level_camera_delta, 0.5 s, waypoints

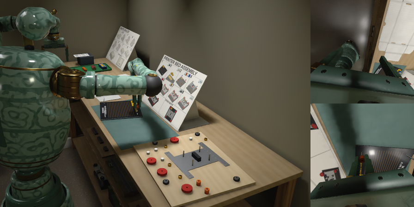R -90 658 1442, 0 100 0, -88 0 -47, 15. L -561 481 1671, 0 100 0, 94 0 34, 110. Base. Camera 720, 0 41 91, 100 -1 0

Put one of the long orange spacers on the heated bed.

R501507500500500500485 L500500500 B500500500
